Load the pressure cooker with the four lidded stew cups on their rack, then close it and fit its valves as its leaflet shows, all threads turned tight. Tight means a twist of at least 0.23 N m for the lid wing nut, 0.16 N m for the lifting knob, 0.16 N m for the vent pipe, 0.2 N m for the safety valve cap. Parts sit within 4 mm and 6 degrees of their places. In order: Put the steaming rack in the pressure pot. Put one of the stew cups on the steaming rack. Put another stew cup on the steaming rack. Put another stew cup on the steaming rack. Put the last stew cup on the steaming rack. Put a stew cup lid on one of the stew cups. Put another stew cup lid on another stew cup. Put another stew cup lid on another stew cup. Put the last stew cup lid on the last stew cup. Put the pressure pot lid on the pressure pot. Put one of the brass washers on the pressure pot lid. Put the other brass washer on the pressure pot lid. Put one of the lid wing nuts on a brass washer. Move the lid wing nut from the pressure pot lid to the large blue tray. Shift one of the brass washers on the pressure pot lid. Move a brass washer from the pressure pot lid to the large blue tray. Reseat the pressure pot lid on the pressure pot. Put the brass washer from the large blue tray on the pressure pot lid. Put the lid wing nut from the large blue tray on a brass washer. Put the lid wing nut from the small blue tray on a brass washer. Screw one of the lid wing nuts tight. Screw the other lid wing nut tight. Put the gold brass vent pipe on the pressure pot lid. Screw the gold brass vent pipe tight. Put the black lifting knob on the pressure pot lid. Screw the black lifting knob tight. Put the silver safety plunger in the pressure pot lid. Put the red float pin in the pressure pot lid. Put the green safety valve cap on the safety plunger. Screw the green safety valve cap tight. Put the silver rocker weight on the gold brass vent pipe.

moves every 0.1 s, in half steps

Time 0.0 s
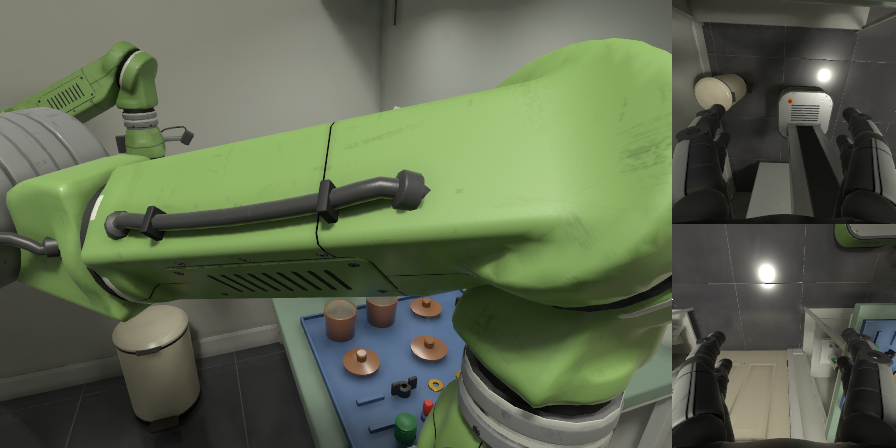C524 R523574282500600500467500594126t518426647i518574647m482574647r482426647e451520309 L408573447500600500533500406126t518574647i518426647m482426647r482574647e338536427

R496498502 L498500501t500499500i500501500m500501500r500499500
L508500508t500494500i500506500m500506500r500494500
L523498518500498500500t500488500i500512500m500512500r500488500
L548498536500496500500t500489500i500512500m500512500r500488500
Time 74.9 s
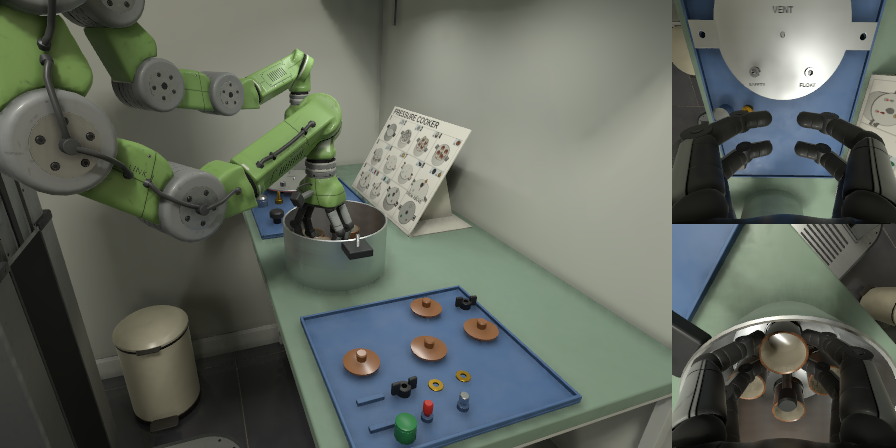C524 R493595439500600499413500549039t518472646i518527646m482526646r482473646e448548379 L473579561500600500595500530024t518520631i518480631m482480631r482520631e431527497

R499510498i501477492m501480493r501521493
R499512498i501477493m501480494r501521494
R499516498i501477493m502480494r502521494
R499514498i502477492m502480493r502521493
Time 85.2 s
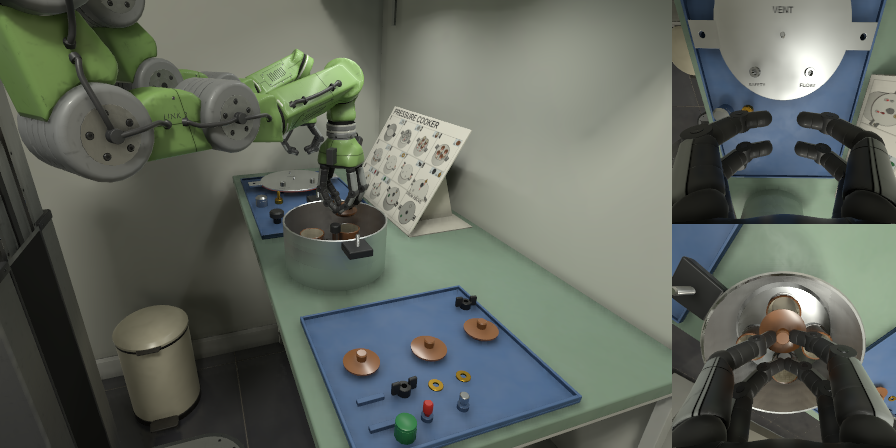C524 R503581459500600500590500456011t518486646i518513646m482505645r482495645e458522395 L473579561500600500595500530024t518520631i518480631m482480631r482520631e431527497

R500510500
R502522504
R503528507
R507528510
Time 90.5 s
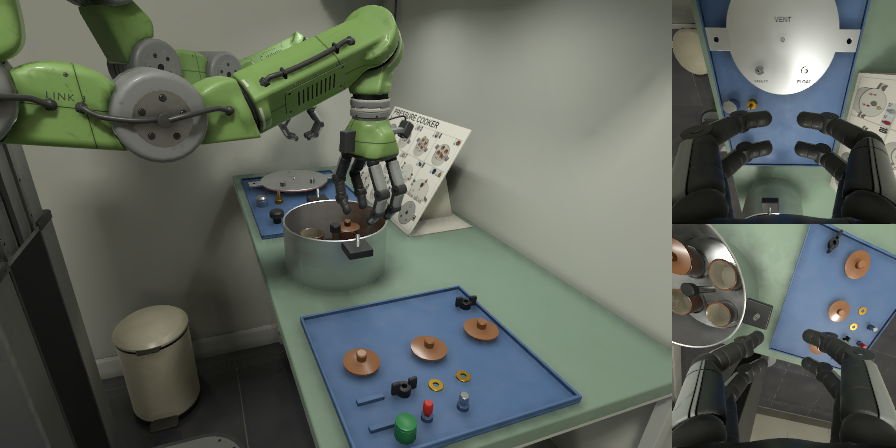C524 R513563408500600500563500422042t518471647i518529646m482529646r482472646e450518367 L473568561500600500595500530024t518520631i518480631m482480631r482520631e431516497

hold
R502500488500510500500
R507504475500524500500
R513524455500552500500
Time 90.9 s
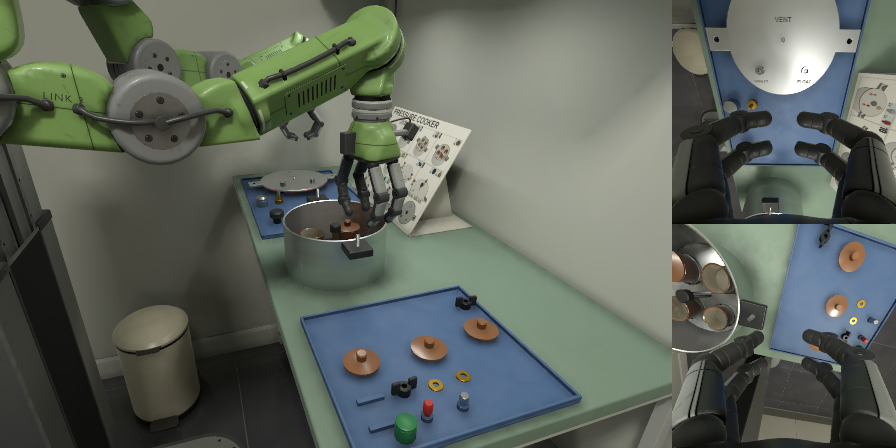C524 R514564405500600500553500415042t518470647i518529646m482529646r482472646e450518367 L473568561500600500595500530024t518520631i518480631m482480631r482520631e431516497

R516550436500580500500
R511570424500598500500
R500576419499604498500
R485580419499606498500
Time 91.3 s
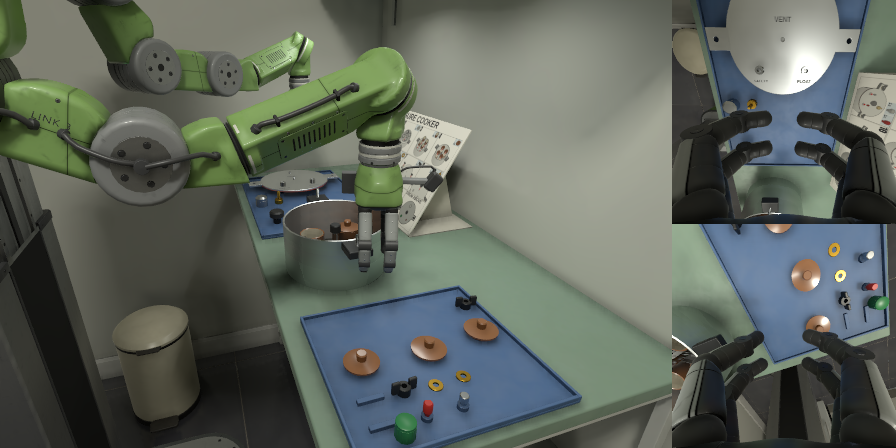C524 R516578390500600500487500401042t518471647i518529646m482529646r482472646e446528362 L473568561500600500595500530024t518520631i518480631m482480631r482520631e431516497

R473582422499606498500
R464584431500600500500
R462580442498590501500
R470564461498562501500
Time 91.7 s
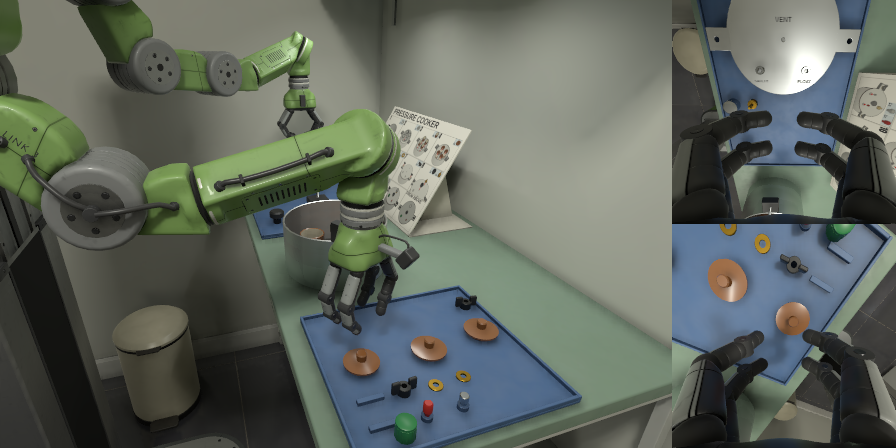C524 R510593378500600500433500426042t518471647i518529646m482529646r482472646e436538356 L473568561500600500595500530024t518520631i518480631m482480631r482520631e431516497

R482544477499530498500
R491524489499510498500
R496512495
hold
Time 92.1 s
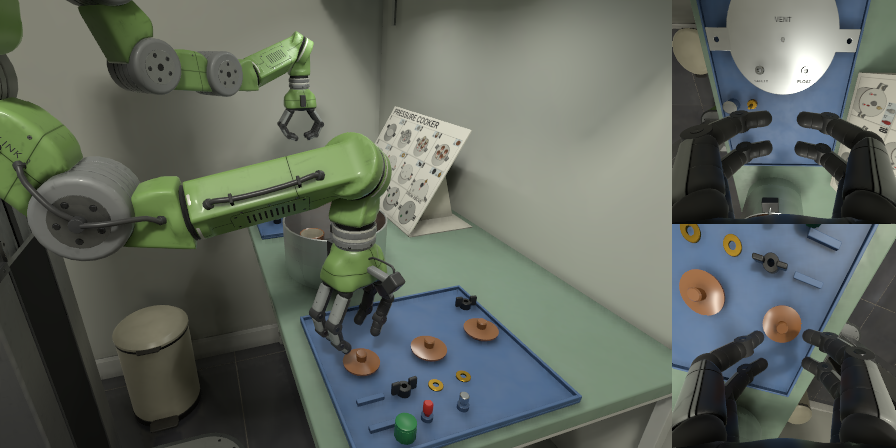C524 R507599375500600500423500436042t518471647i518529646m482529646r482472646e433541355 L473568561500600500595500530024t518520631i518480631m482480631r482520631e431516497

R499500498
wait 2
R499506498t500504500i500496500m500497500r500503500
R501514497t500505500m500496500r500504500
R502526499t500505500i500496500
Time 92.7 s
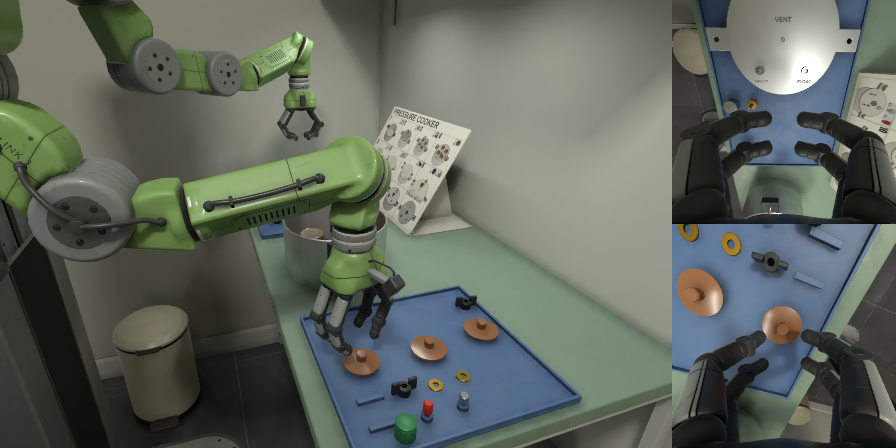C524 R507600375500600500423500436039t518473647i518527646m482528646r482473646e433542355 L473568561500600500595500530024t518520631i518480631m482480631r482520631e431516497

R500530500t500505500i500496500m500496500r500504500
R499528498t500505500i500496500m500496500r500504500
R498520496t500505500i500496500
R499510498t500505500i500496500m500496500r500504500
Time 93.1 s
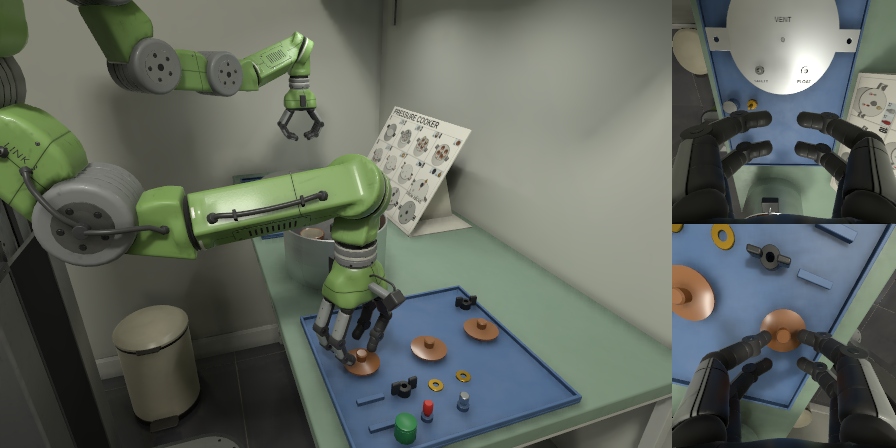C524 R508606375500600500423500436026t518480647i518522646m482523646r482478646e433543355 L473568561500600500595500530024t518520631i518480631m482480631r482520631e431516497

Rt500505500i500496500
Rt500505500i500496500m500496500r500504500
Rt500505500i500496500
Rt500505500i500496500m500496501r500504501
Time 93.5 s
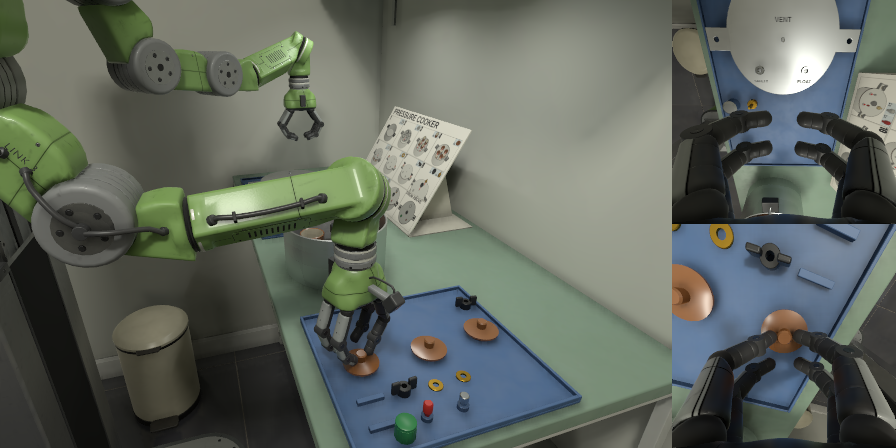C524 R508607375500600500423500436017t518485647i518518646m482519646r482482646e433543355 L473568561500600500595500530024t518520631i518480631m482480631r482520631e431516497

Rt500503500i500496500m500496501
Rt500500499i500501500m500496500r500504500
Rm500495500r500505500
Rm500495500r500505500
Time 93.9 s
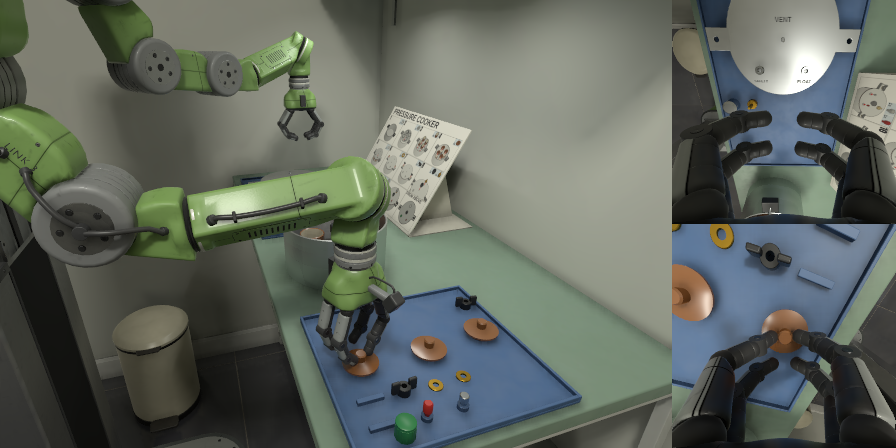C524 R508607375500600500423500436015t518486647i518517647m482515647r482485647e433543355 L473568561500600500595500530024t518520631i518480631m482480631r482520631e431516497

Rm500495500r500505500
Rt500499500m500495500r500505500
Rm500495500r500505500
Rm500495500r500505500
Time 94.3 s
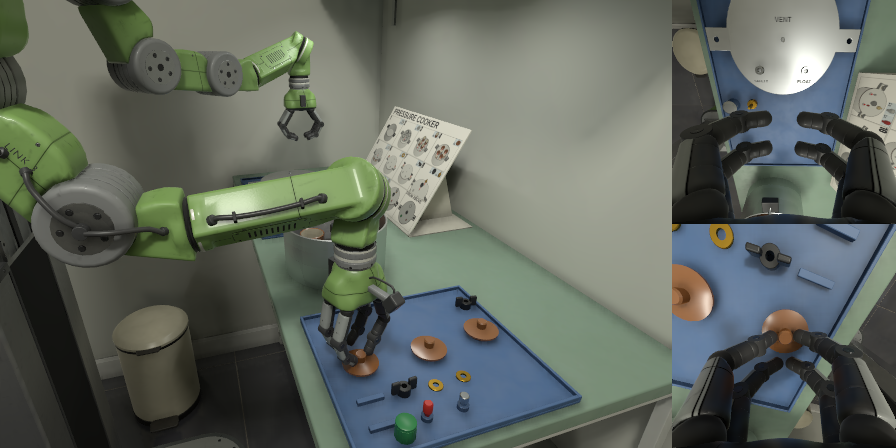C524 R508607375500600500423500436016t518486646i518518647m482509647r482491647e433543355 L473568561500600500595500530024t518520631i518480631m482480631r482520631e431516497

Rt500503499i500495498m500495497r500505497
Rt500510497i500485495m500487493r500513493
Rt500504501i500496501m500497500r500502500
Rt500503499i500495499m500494498r500506498
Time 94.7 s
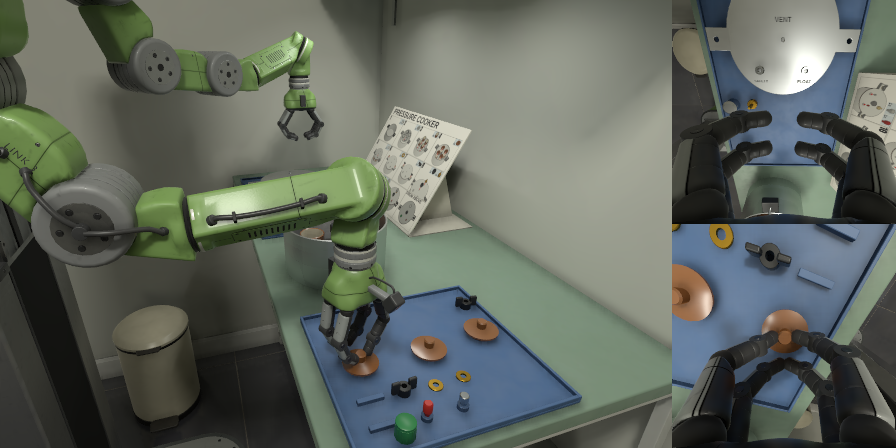C524 R508607375500600500423500436013t518487646i518516646m482506646r482494646e433543355 L473568561500600500595500530024t518520631i518480631m482480631r482520631e431516497

Rt500508496i500486494m500485493r500515493
Rt500514492i500477488m500477486r500523486
Ri500479490m500478487r500523487
Rt500515493i500479490m500477487
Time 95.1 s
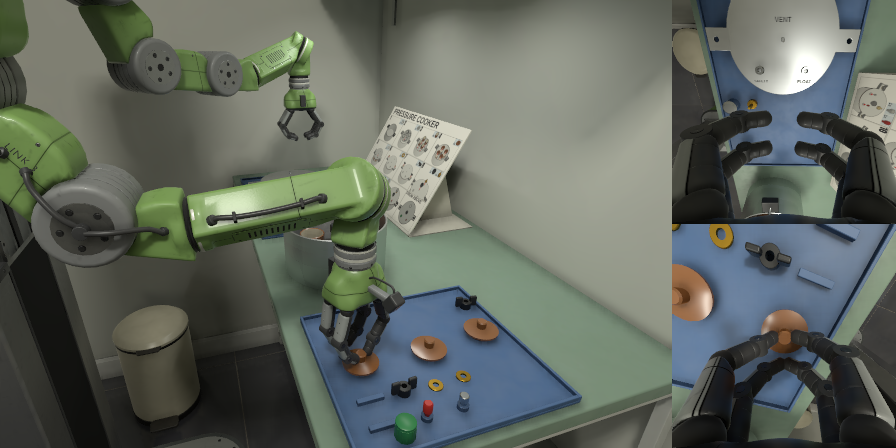C524 R508607375500600500423500436011t518488646i518514646m482505646r482495646e433543355 L473568561500600500595500530024t518520631i518480631m482480631r482520631e431516497

Rm500477488r500523488
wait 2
R498494496
R498486496
R499476498
R499470498
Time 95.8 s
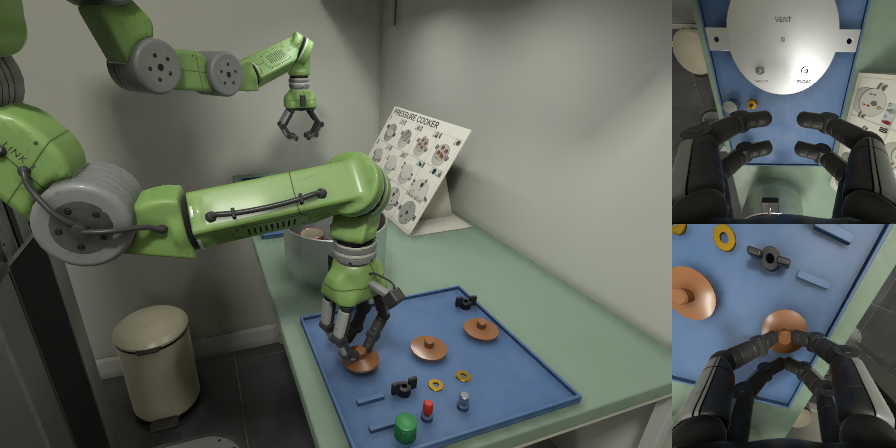C524 R508604375500600500423500436011t518488646i518514646m482505646r482495646e433543355 L473568561500600500595500530024t518520631i518480631m482480631r482520631e431516497

R499472498e503500501 Le501498502
R497478497
R499488498
hold
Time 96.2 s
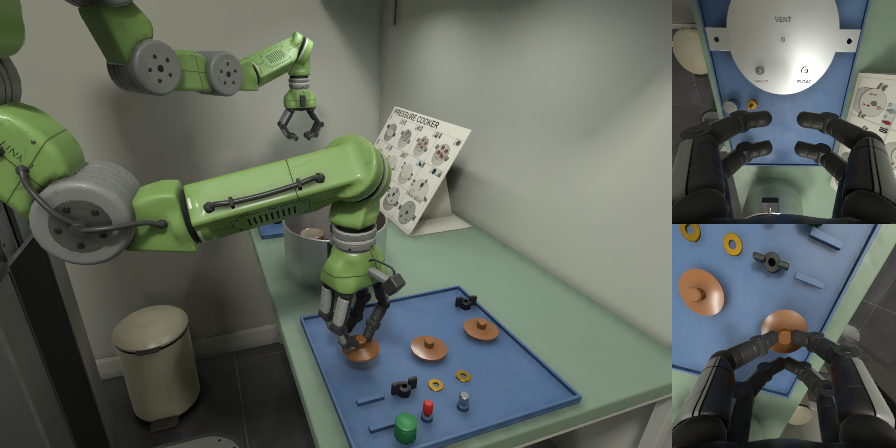C524 R507600375500600500423500436011t518488646i518514646m482505646r482495646e433542355 L473568561500600500595500530024t518520631i518480631m482480631r482520631e431516497

hold
R499498498
R500496500
R503484507
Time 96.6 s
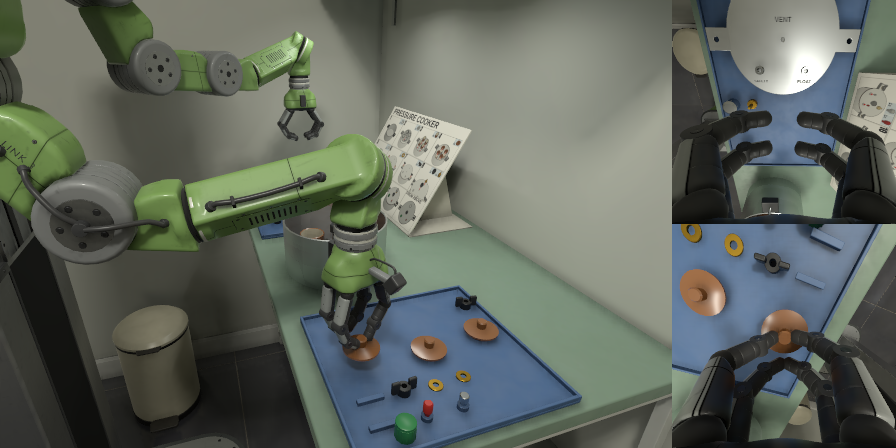C524 R508600375500600500423500436011t518488646i518514646m482505646r482495646e433542356 L473568561500600500595500530024t518520631i518480631m482480631r482520631e431516497

R507468521
R515450546
R524438570
R528428590
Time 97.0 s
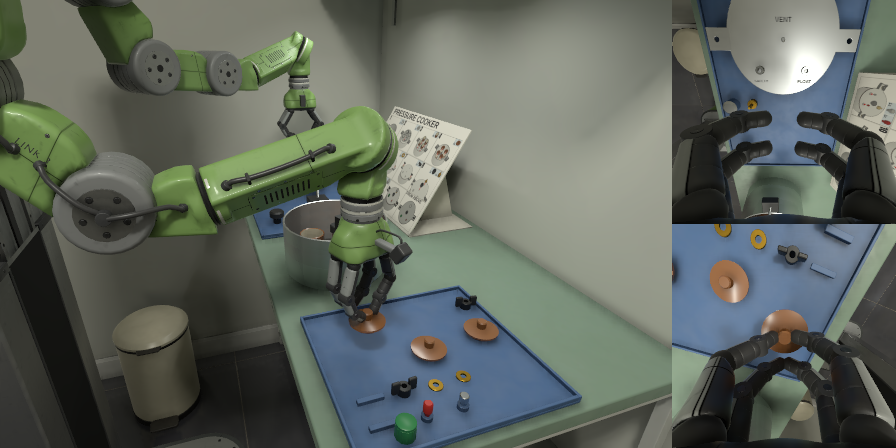C524 R510593382500600500423500436011t518488646i518514646m482505646r482495646e439540358 L473568561500600500595500530024t518520631i518480631m482480631r482520631e431516497

R525424605
R517424612
R510426615
R499434620
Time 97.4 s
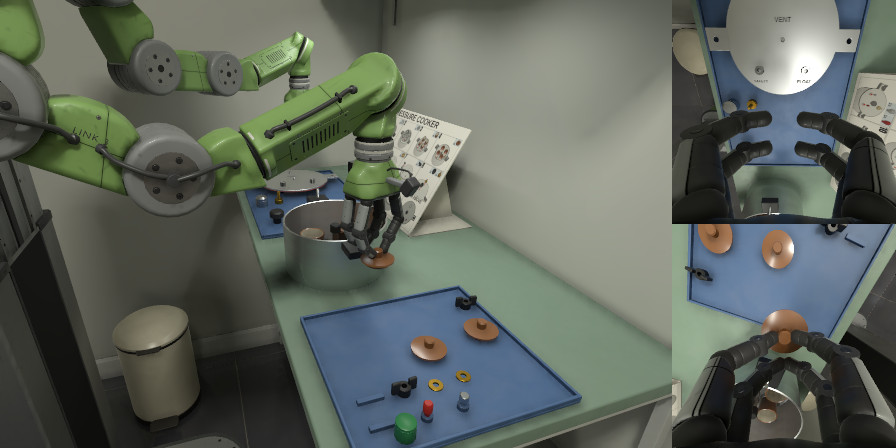C524 R516576407500600499423499436011t518488646i518514646m482505646r482495646e452532368 L473568561500600500595500530024t518520631i518480631m482480631r482520631e431516497

R490444619
R481462613
R478478601
R481490573
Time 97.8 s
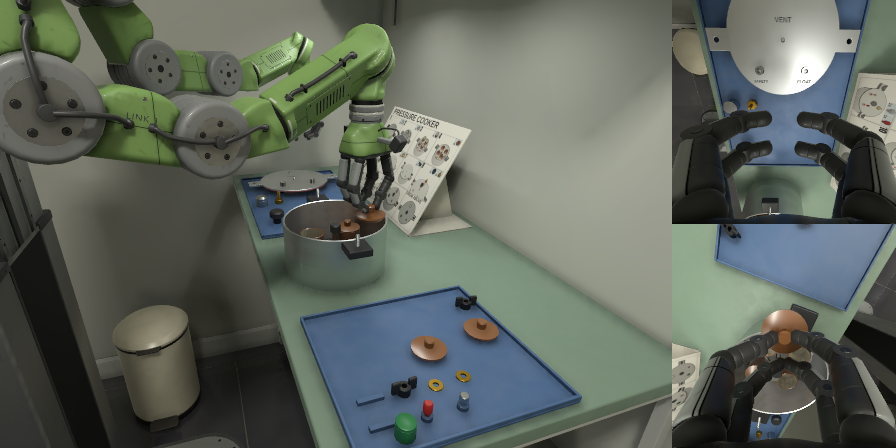C524 R514568428500600499423499436011t518488646i518514646m482505646r482495646e458526381 L473568561500600500595500530024t518520631i518480631m482480631r482520631e431516497

R485496546
R491498519
hold
hold
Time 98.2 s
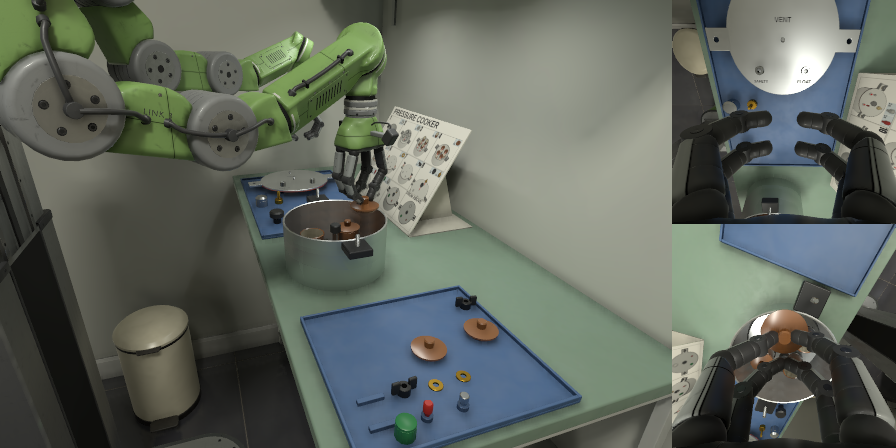C524 R511567438500600499423500436011t518488646i518514646m482505646r482495646e459526385 L473568561500600500595500530024t518520631i518480631m482480631r482520631e431516497

hold
R499500498
R499510498 L497508499
R499524498e503526501 L499524498e502526504
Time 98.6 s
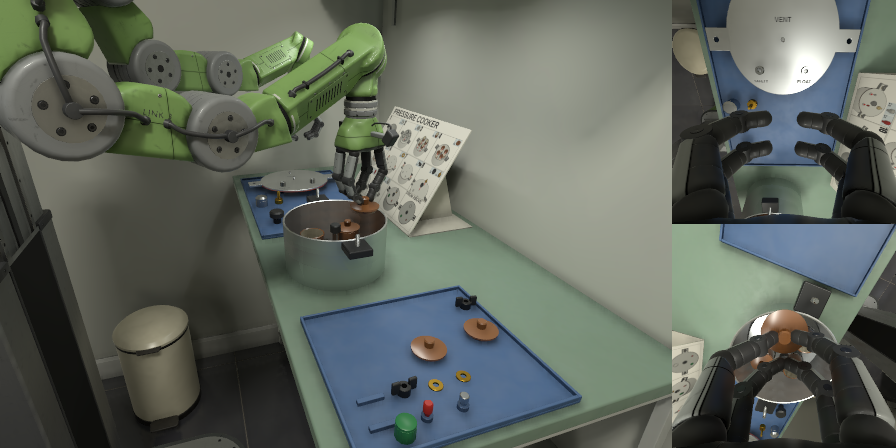C524 R512567438500600500423500436011t518488646i518514646m482505646r482495646e459526385 L473568561500600500595500530024t518520631i518480631m482480631r482520631e431516497

R498538496e503544501 L498538496e503544501
R500542496e503546501 L498542496e503548501
R499530498e503532501 L499528498e501532502
R498514496 L498512496
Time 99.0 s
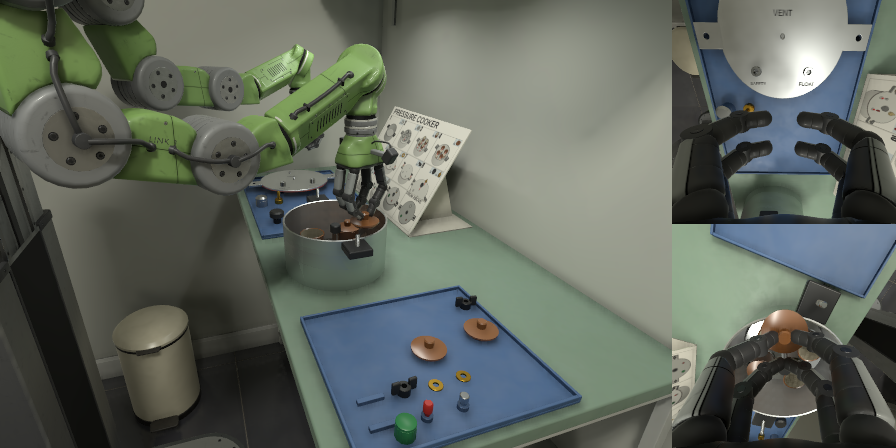C524 R512575437500600500423500436011t518488646i518514646m482505646r482495646e459534385 L473576561500600500595500530024t518520631i518480631m482480631r482520631e431524497

hold
hold
hold
hold
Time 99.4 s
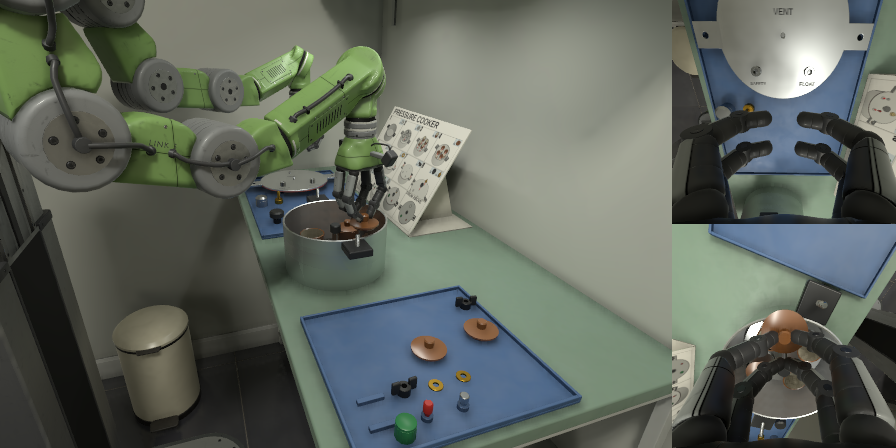C524 R512576437500600500423500436011t518488646i518514646m482505646r482495646e459535384 L473576561500600500595500530024t518520631i518480631m482480631r482520631e431525497

R493498514502486499500
R484500533502468499500
R474506552500446500500
R471512558500436500500
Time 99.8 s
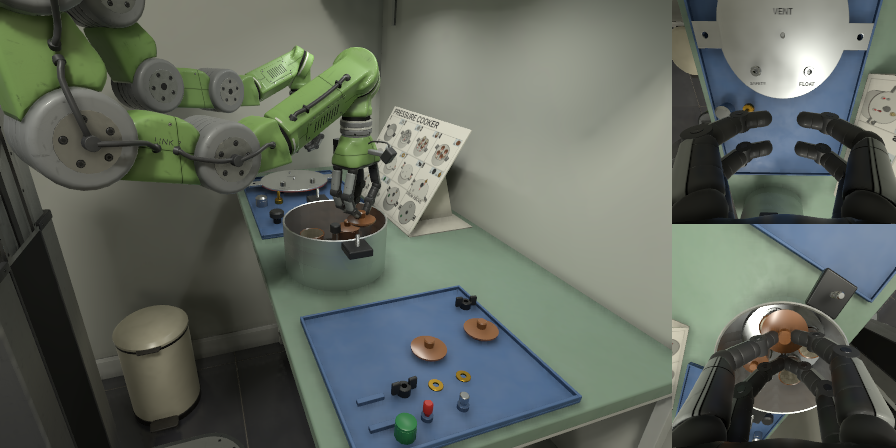C524 R510576442500600500433500426011t518488646i518514646m482505646r482495646e459534388 L473577561500600500595500530024t518520631i518480631m482480631r482520631e431525497

R476518545502452499500
R486522523
R494516507
hold
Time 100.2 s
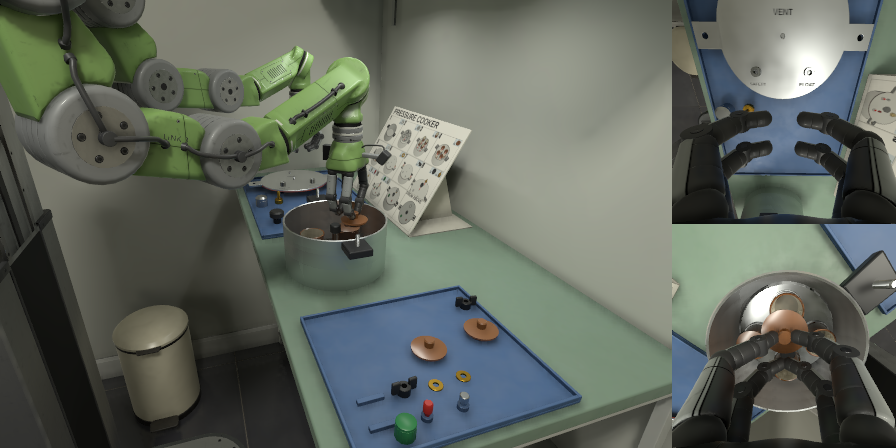C524 R506581451500600500456500410011t518488646i518514646m482505646r482495646e459534391 L473577561500600500595500530024t518520631i518480631m482480631r482520631e431525497

R499500498
R498500496500500500500
hold
hold
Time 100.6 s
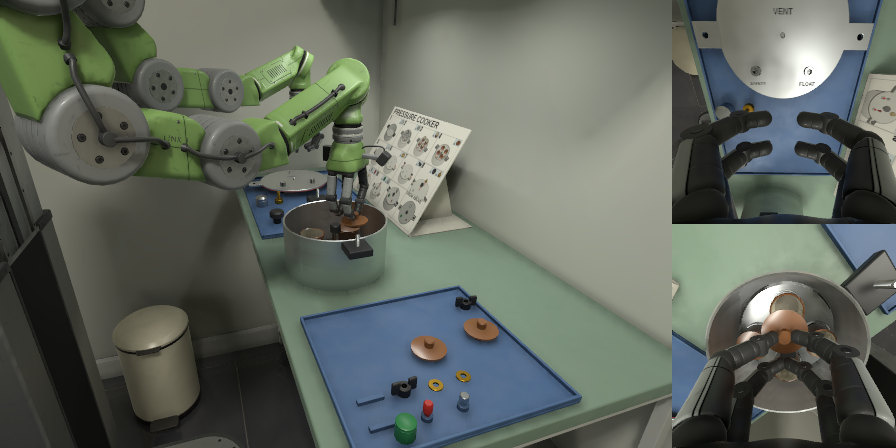C524 R506581451500600500456500410011t518488646i518514646m482505646r482495646e459534391 L473577561500600500595500530024t518520631i518480631m482480631r482520631e431525497

hold
hold
R502510495
R505522491
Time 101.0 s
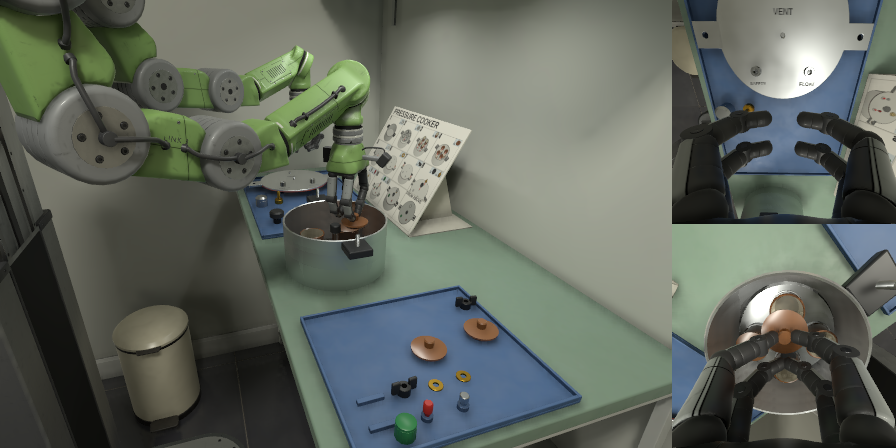C524 R506583450500600500456500410011t518488646i518514646m482505646r482495646e459535391 L473577561500600500595500530024t518520631i518480631m482480631r482520631e431525497

R510530487
R512530486
R512530488
R509526490
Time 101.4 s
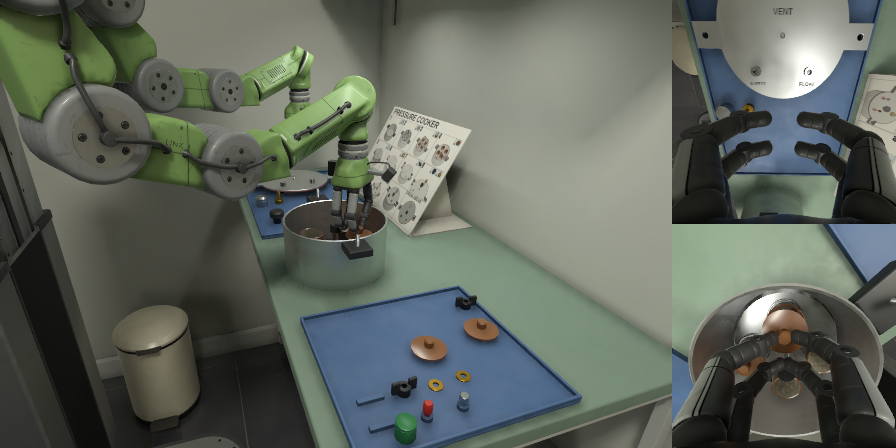C524 R509588448500600500456500410011t518488646i518514646m482505646r482495646e459538390 L473577561500600500595500530024t518520631i518480631m482480631r482520631e431525497

R503518492
R500512496
R498510496
R498510496
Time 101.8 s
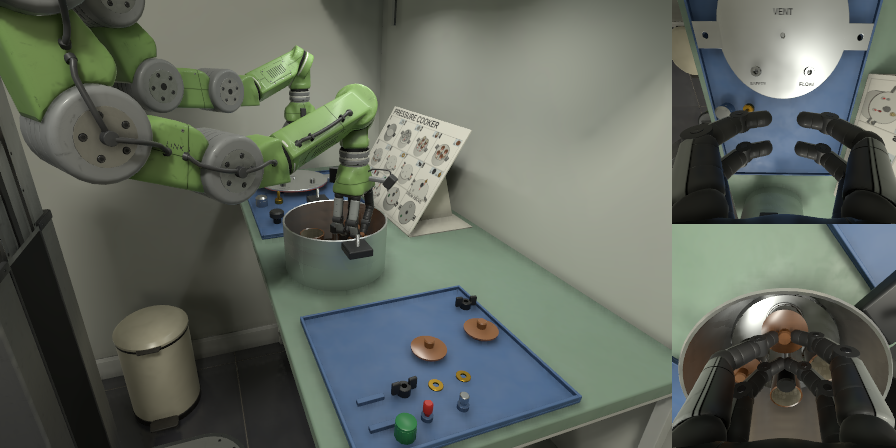C524 R509592448500600500456500410011t518488646i518514646m482505646r482495646e459539389 L473577561500600500595500530024t518520631i518480631m482480631r482520631e431525497

R498510496
R499508498 L499498498
R499504498
hold
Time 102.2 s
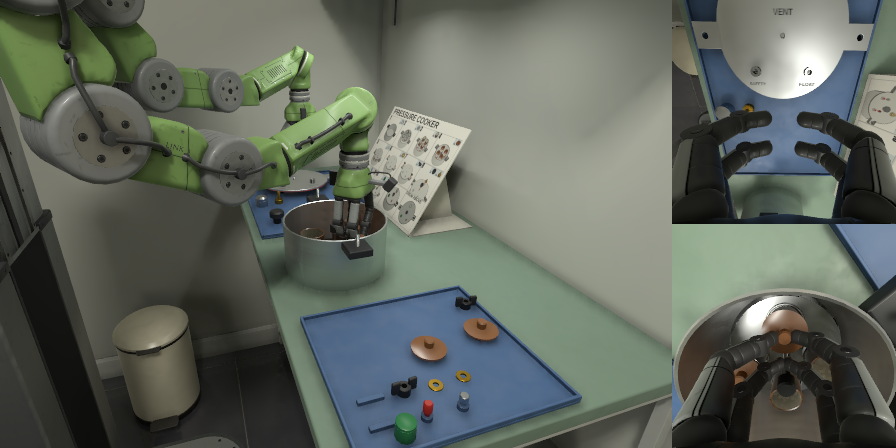C524 R509593448500600500456501410011t518488646i518514646m482505646r482495646e459539389 L473577561500600500595500530024t518520631i518480631m482480631r482520631e431525497

hold
Rt500508497i500489496m500488494r500512494
Rt500501500i500499500m500499500r500501500
R498500496t500499500i500501500m500501500r500499500
Rt500498500i500501500m500501500r500499500
Rt500498499i500501499m500502499r500498499
R497498497t500497500i500502500
R497496497t500491501i500510501m500512500r500488500
R499490498t500486501i500516501m500519500r500481500
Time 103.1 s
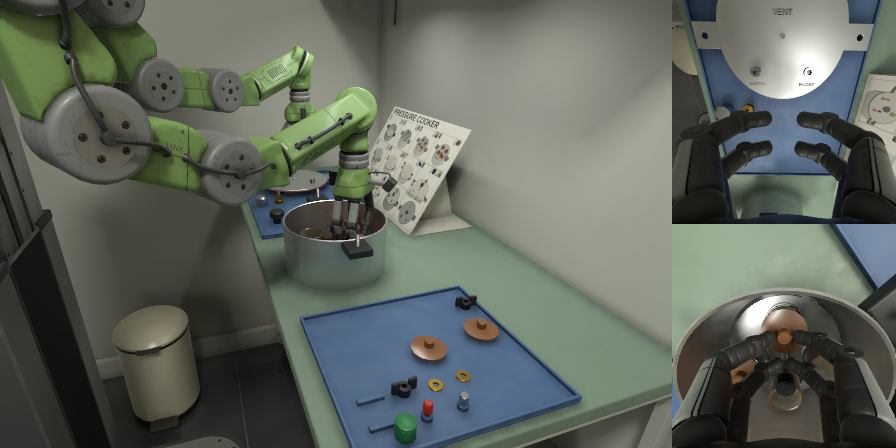C524 R509593448500600500456500410021t518482646i518519646m482510646r482490646e459540389 L473577561500600500595500530024t518520631i518480631m482480631r482520631e431525497

R499476498t500488500m500519500r500481500
R501460497t500494500i500507500m500512500
R503444492i500500501r500494500
R512436482498508501500i500497500
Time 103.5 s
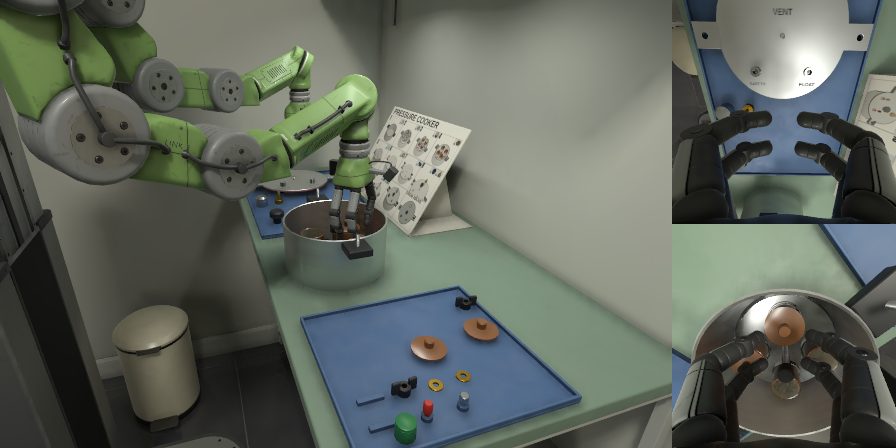C524 R510586447500600501456501410045t518471647i518531647m482528646r482472646e459537389 L473577561500600500595500530024t518520631i518480631m482480631r482520631e431525497

R532446462498542501500
R551466441499578503500
R563482423501598502500
R566490415500602500500
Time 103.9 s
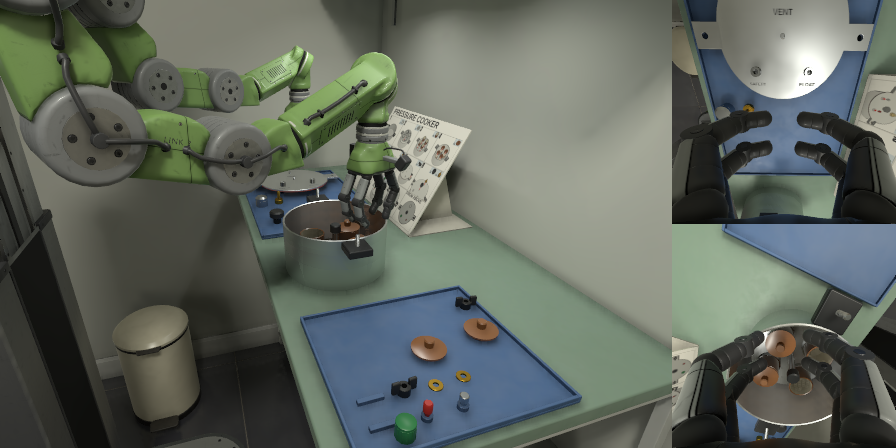C524 R517578439499600500427500432042t518471647i518529647m482528646r482471646e464535386 L473577561500600500595500530024t518520631i518480631m482480631r482520631e431525497

R560500411498602501500
R557508408498602501500
R549520407498602501500
R546530404497602499500
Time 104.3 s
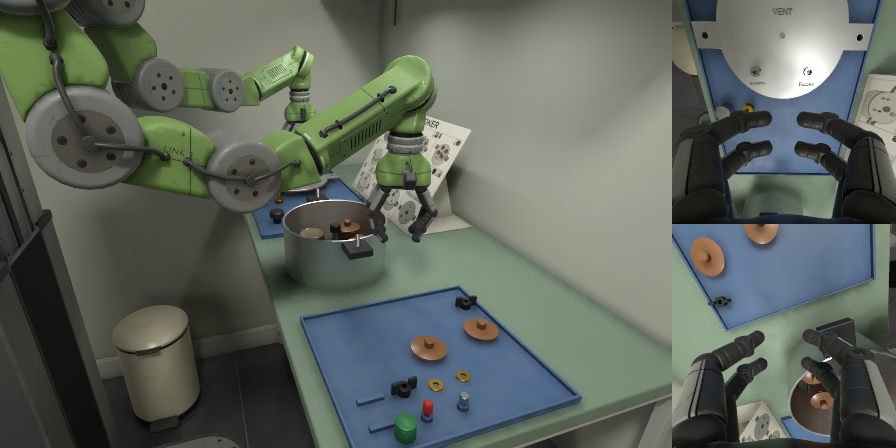C524 R530580419499600501400499508042t518471647i518529646m482528646r482471646e468538378 L473577561500600500595500530024t518520631i518480631m482480631r482520631e431525497

R543538401497602499500
R540542400499602498500
R535544398500600500500
R528546399500600500500
